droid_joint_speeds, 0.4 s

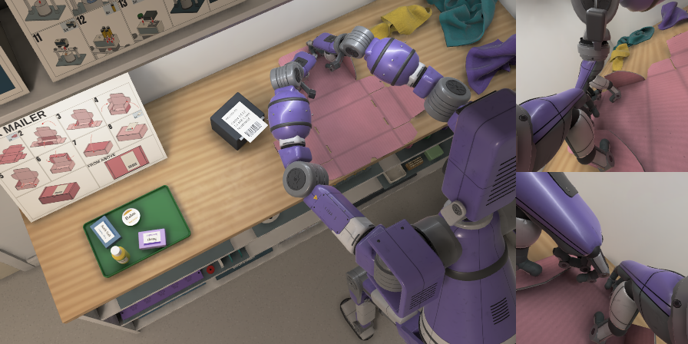R joints 112 5 -69 36 57 -57 18, 752 -40 -1, -1 0 -100, 97 24 -1, 30, tips 16 16 107, 16 77 107, 6 44 74, -11 40 66. L joints 102 14 -47 48 76 -62 -37, 714 37 19, 10 -14 -98, -57 81 -17, 29, tips 16 -17 107, 16 -78 108, 6 -44 74, -9 -40 65. Torso joints 331. Base. Camera 42 575 1367, 32 -18 -93, -47 -89 1

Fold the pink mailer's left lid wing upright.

[0.00, 0.00, 0.00, -0.01, 0.00, 0.00, -0.01, 0.69, 0.000, 0.000, 0.000, -0.002, 0.003, 0.002, 0.000, 0.000, 0.000, 0.000, 0.000, 0.000, -0.03, -0.04, 0.00, -0.05, -0.01, 0.05, -0.03, 0.70, 0.000, 0.000, 0.000, 0.000, 0.000, 0.000, 0.000, 0.000, 0.000, -0.003, -0.003, 0.003, 0.000, 0.000, 0.000, 0.000]
